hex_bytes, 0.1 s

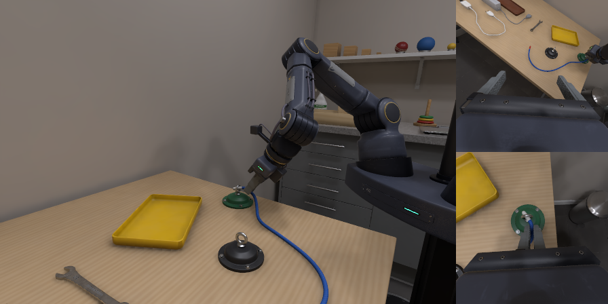R 67 270 668, -44 82 35, 57 -5 82, 7. L 313 94 251, -77 62 14, 6 -15 99, 110. Camera 1118, 0 24 97, 100 -2 0

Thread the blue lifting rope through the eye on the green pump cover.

8197F081B82078C7EEFFF800800800800800800000
